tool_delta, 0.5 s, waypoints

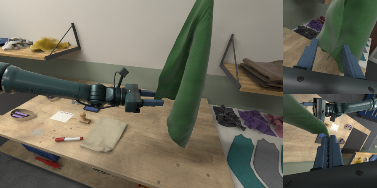R 143 -58 334, -64 76 -8, -67 -61 -43, 2. L 61 251 338, 97 17 15, 15 0 -99, 42. Base. Head 0 34. Camera 1201, 0 56 83, 100 0 0

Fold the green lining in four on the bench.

R500501500500500500498 L500500500500500500486
